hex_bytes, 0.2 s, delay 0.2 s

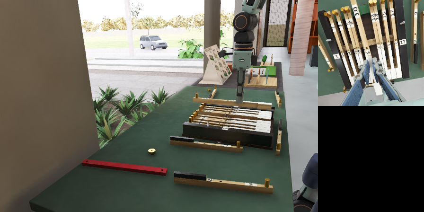R 303 284 886, -1 100 0, 39 0 92, 10. Base. Camera 405, -2 32 95, 100 5 0

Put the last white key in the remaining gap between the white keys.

7F87FF891800800800FFF800800800
